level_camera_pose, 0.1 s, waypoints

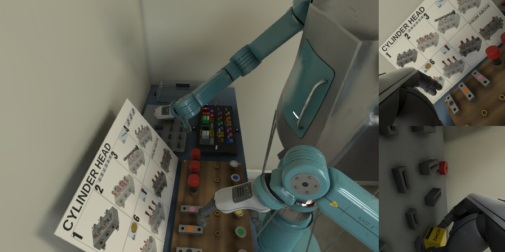R -102 628 813, 4 71 70, -100 0 6, 19, tips 15 23 124, 15 71 125, 7 44 74. L 90 500 266, 3 100 0, 100 -3 -8, 96, tips 15 12 123, 21 -106 124, 4 -106 125. Base. Camera 647, 0 64 77, 100 0 0
R474657453504571570400500506019t500500500i500500500m500500500 L522625317503600500600497492096t500500500i500500500m500500500 B500500500

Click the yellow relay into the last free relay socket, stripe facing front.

R474657453504571570400500506014t500506500i500496500m500499500 L522625317502600500600498492096 B500499500
